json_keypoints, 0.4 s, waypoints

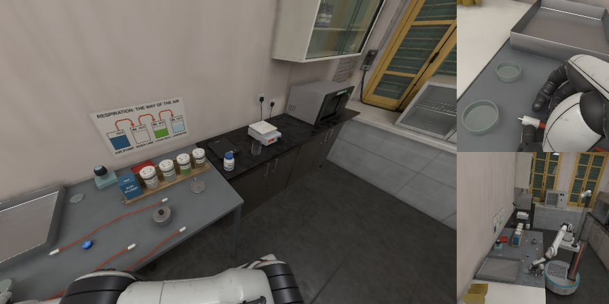R 284 866 -2, -10 44 -89, 97 24 0, 12, tips 25 43 155, 25 91 157, 9 62 106, -14 57 94, -30 56 85. Base. Camera 22 133 719, 75 -25 -61, -31 -95 0
{"arm": {"points": [296.2, 813.4, 105.6, 268.1, 862.3, -1.6, 299.2, 869.9, -1.5], "thumb": [24.8, 42.8, 154.7], "index": [24.8, 90.6, 156.6], "middle": [8.9, 61.6, 105.5], "ring": [-14.0, 57.2, 94.2], "little": [-30.4, 55.7, 85.0]}, "base": [0.0, 0.0, 0.000]}

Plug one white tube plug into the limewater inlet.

{"arm": {"points": [293.8, 810.4, 103.7, 270.0, 860.3, -3.4, 292.5, 865.8, -3.4], "thumb": [24.7, 48.1, 154.9], "index": [25.9, 82.5, 156.7], "middle": [8.9, 62.0, 105.9], "ring": [-14.1, 57.7, 93.5], "little": [-29.9, 55.6, 85.4]}, "base": [0.1, -0.1, 0.000]}
